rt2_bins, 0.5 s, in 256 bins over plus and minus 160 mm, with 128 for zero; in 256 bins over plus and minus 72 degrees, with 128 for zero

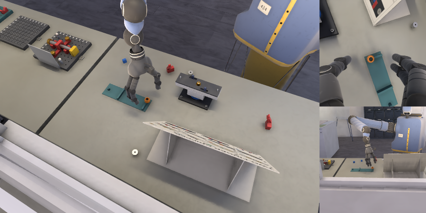R 809 -142 930, 15 31 -94, 99 1 16, 111, tips 0 -71 177, 15 63 178, -15 63 178. Base. Camera 1088 376 1746, -29 -44 -85, -77 64 -6

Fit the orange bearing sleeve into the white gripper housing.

0 127 127 124 161 118 121 130 128 139 128 128 113 128 128 113 128 128 128 128
